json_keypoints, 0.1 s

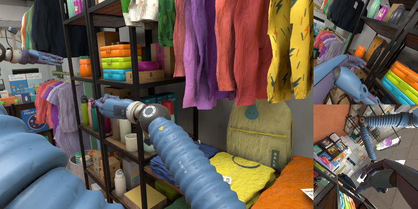R 557 -311 295, 95 29 10, -30 95 9, 31, tips 15 19 144, 24 65 142, 6 65 142, -9 31 71. L 775 1 447, 35 -89 -29, -94 -35 -4, 116, tips 15 27 139, 23 -111 142, 6 -111 142, -11 -111 137. Camera -141 -516 444, 97 8 -23, 7 -100 -5
{"right": {"points": [442.5, -345.1, 282.2, 564.3, -334.9, 292.3, 549.1, -286.1, 296.8], "thumb": [15.2, 18.5, 144.4], "index": [23.7, 64.8, 141.9], "middle": [5.9, 64.9, 141.7], "ring": [-8.6, 31.0, 70.6]}, "left": {"points": [733.5, 108.0, 482.6, 711.5, -22.7, 444.3, 838.9, 25.0, 450.2], "thumb": [15.1, 26.8, 138.8], "index": [23.1, -110.9, 142.2], "middle": [6.0, -110.8, 142.1], "ring": [-10.5, -111.5, 137.5]}}

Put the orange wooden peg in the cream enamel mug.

{"right": {"points": [446.2, -342.9, 266.8, 568.6, -344.9, 276.4, 557.7, -296.0, 288.0], "thumb": [15.2, 17.4, 144.1], "index": [23.7, 64.9, 141.9], "middle": [5.9, 65.1, 141.8], "ring": [-8.6, 31.0, 70.7]}, "left": {"points": [733.5, 107.8, 482.0, 711.5, -22.9, 443.6, 838.9, 24.9, 449.5]}}
